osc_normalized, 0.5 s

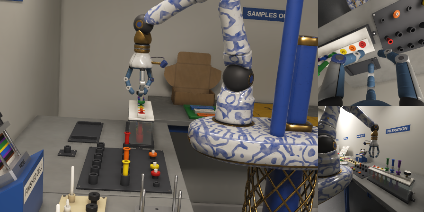R 419 -53 215, 0 -1 -100, 78 63 -1, 37, tips 0 -26 146, 23 13 146, -23 13 147. Base. Camera 450 1570 512, -7 -98 -21, -100 5 7

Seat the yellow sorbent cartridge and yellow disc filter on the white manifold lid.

[0.058, 0.711, -0.184, -0.007, 0.008, 0.166, 0.48, 0.000, 0.000, 0.000, 0.000, 0.000, 0.000, 0.000, 0.000, 0.000, 0.000, 0.000, 0.000]
